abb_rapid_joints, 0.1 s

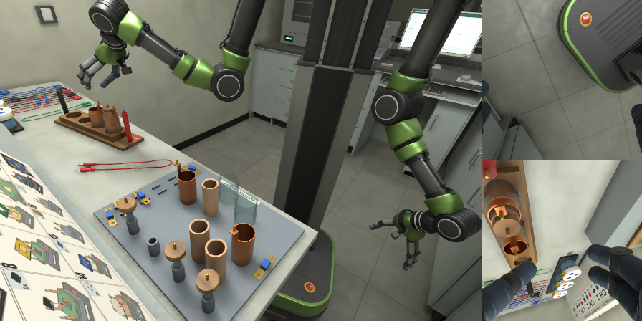R joints 60 9 116 -38 -109 -61, 271 -691 1082, 26 -56 -79, 95 1 30, 47, tips 0 -32 145, 12 32 146, -12 32 147. L joints 46 -12 69 -1 -106 0, 166 315 674, -11 -10 -99, -69 -71 15, 126, tips 0 75 145, 12 -74 147, -12 -74 147. Torso joints 733. Base. Camera 842 -7 1337, -79 -26 -56, -35 94 6
T_ROB_R: MoveAbsJ [59.8,9.3,116.5,-37.8,-109.3,-61.3], vmax, fine, tool0;
T_ROB_R: g_MoveTo 47.2;
T_ROB_R: Set_thumb [0.0,-32.3,145.2];
T_ROB_R: Set_index [11.5,31.9,146.5];
T_ROB_R: Set_middle [-11.5,32.2,147.0];
T_ROB_L: MoveAbsJ [46.1,-11.7,69.3,-1.0,-106.0,-0.3], vmax, fine, tool0;
T_ROB_L: g_MoveTo 126.1;
T_ROB_L: Set_thumb [0.0,75.2,145.4];
T_ROB_L: Set_index [11.5,-74.1,146.5];
T_ROB_L: Set_middle [-11.5,-74.1,146.5];
Set_torso [732.5];
Set_base [0.0,0.0,0.0];

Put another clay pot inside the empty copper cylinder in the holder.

T_ROB_R: MoveAbsJ [54.9,-1.2,126.6,-24.0,-110.4,-32.2], vmax, fine, tool0;
T_ROB_R: g_MoveTo 48.5;
T_ROB_R: Set_thumb [0.0,-33.4,145.0];
T_ROB_R: Set_index [11.5,32.0,146.4];
T_ROB_R: Set_middle [-11.5,32.5,147.2];
T_ROB_L: MoveAbsJ [46.2,-11.7,69.3,-1.0,-106.0,-0.3], vmax, fine, tool0;
Set_base [0.0,0.2,0.0];
